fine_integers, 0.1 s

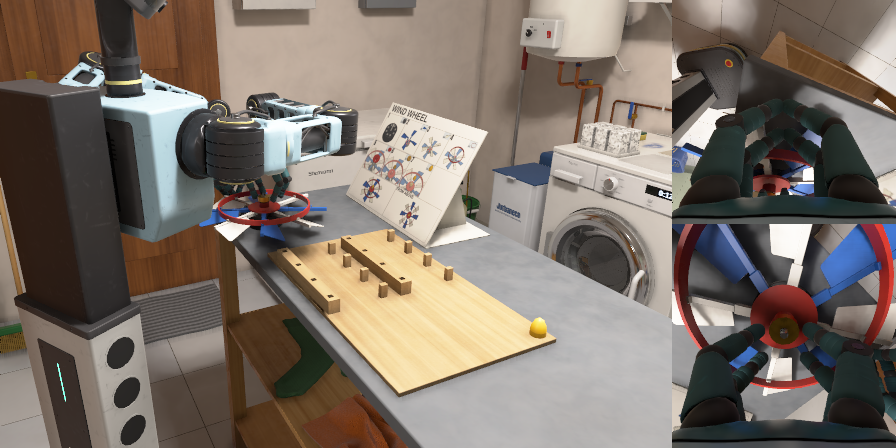R 468 28 79, 0 0 -100, -10 99 0, 38, tips 18 -27 131, 19 27 132, -19 27 131, -19 -27 131. L 501 184 45, -3 -17 -99, 99 -15 0, 0, tips 19 5 130, 19 -8 130, -19 -7 130, -19 6 131. Base. Camera -609 -862 553, 78 50 -37, 54 -84 0
46833,2796,7919,1616,-31373,-44,3825,1803,-2725,13105,1857,2720,13156,-1857,2660,13086,-1857,-2654,13121,50085,18406,4523,22932,19712,-2006,0,1857,512,13024,1857,-795,13048,-1857,-681,13012,-1857,638,13059,0,0,0

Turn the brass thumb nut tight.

46706,3205,7859,5695,-30879,-33,3813,1803,-2705,13103,1857,2762,13150,-1857,2738,13080,-1857,-2710,13134,50083,18405,4526,22932,19713,-2007,0,1857,388,13006,1857,-441,12895,-1857,-275,12911,-1857,279,12912,5,7,3
